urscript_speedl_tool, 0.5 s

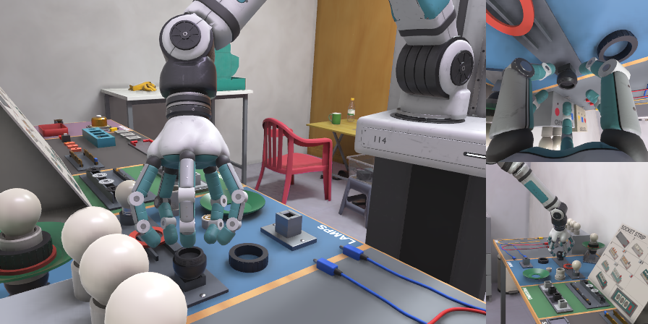R -64 223 445, 4 90 -43, 65 -35 -67, 71, tips 0 -44 147, 42 -13 147, 26 35 147, -26 35 147, -42 -13 147. Camera 289, 0 28 96, 100 -2 0

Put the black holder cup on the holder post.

speedl(in_tool([-0.002, -0.001, 0.050, -0.02, 0.01, -0.05]), a=5)
rq_move(168)
set_thumb([0.000, 0.016, 0.000])
set_index([-0.015, 0.004, 0.000])
set_middle([-0.009, -0.012, 0.000])
set_ring([0.009, -0.012, 0.000])
set_little([0.015, 0.004, 0.000])
